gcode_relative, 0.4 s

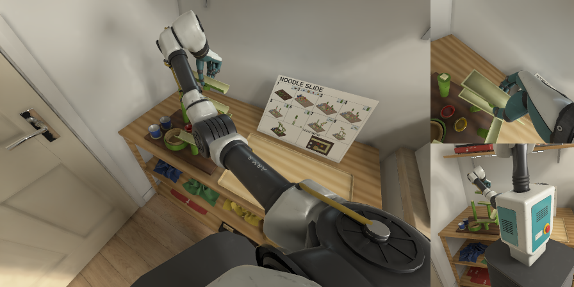R 652 -325 1117, 0 0 -100, 50 -86 0, 38, tips 15 19 124, 24 71 126, 7 72 126, -10 42 56, -22 41 51. Base. Head -29 47. Camera 74 -45 1451, 58 -32 -75, -48 -88 1

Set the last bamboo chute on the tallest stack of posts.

G91 G1 X2.2 Y1.7 Z-0.8 A0.0 B-0.1 C0.0 S22.9
M100 (base) 54.3 29.7 0.1
